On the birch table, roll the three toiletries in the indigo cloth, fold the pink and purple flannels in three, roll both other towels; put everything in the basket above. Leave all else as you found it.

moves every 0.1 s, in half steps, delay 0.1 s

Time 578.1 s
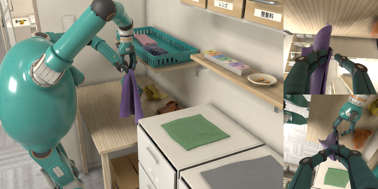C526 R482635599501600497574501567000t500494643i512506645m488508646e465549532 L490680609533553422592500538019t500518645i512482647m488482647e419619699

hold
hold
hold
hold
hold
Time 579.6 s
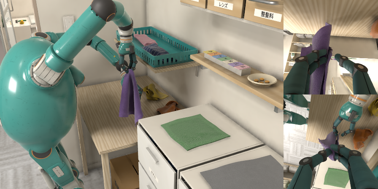C526 R482635599501600497574501567000t500494643i512506645m488508646e465549532 L490680609533553422592499538020t500519645i512482647m488482647e419619699

hold
hold
hold
hold
L501500498t500499500i500501500m500501500
L500502496t500494499i500505499m500504499
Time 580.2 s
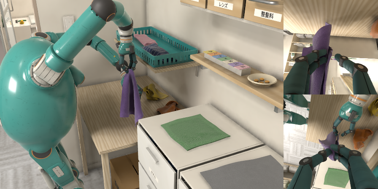C526 R482635599501600497574501567000t500494643i512506645m488508646e465549532 L490680609533553422592499538020t500519645i512482647m488482647e419619699

L501502494499502502500t500499500i500501500m500501500
L501500494t500494498i500505499m500505499
Lt500499500i500502500m500502500
Lt500496499i500503499m500503499
Lt500500501i500502500m500501500
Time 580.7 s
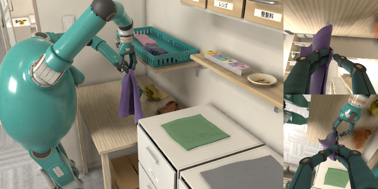C526 R482635599501600497574501567000t500494643i512506645m488508646e465549532 L490680608532553421593500537011t500514644i512486646m488486646e419619698

Lt500497499i500503499m500503499
Lt500492497i500507498m500507498
Lt500486494i500511496m500511496
L498500499
Lt500491496i500508497m500508497
